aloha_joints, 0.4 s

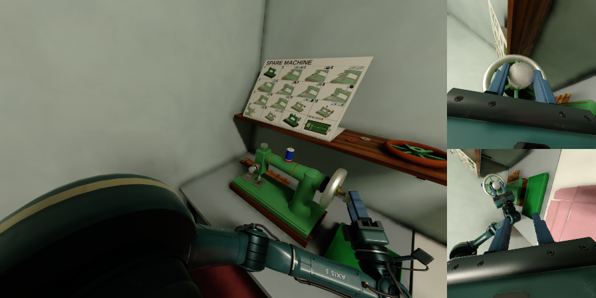R joints 45 69 -40 73 -38 78 -24, 503 -362 1031, 26 90 -35, 40 -44 -80, 39. L joints 45 -5 -68 60 -75 -99 -161, 586 62 1012, 69 59 42, 51 2 -86, 43. Torso joints 402. Base. Head 50 29. Camera 88 69 1357, 57 67 -48, 76 -65 0
[0.784, -0.082, -1.194, 1.047, -1.307, -1.735, -2.808, 0.39, 0.782, 1.197, -0.693, 1.267, -0.666, 1.369, -0.415, 0.36, 0.402, 0.000, 0.000, 0.000, 0.865, 0.506]

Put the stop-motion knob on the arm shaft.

[0.780, -0.057, -1.191, 1.078, -1.306, -1.732, -2.815, 0.29, 0.781, 1.200, -0.693, 1.273, -0.666, 1.366, -0.413, 0.36, 0.402, 0.000, 0.000, -0.001, 0.863, 0.506]
